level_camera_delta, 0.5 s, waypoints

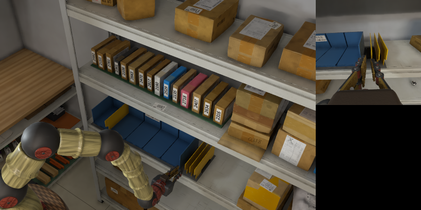R 102 1394 1070, 52 34 78, 83 1 -56, 13. Base. Camera 1483, 0 67 75, 100 0 0

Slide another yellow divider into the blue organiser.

R513500495499502500500 B500500500
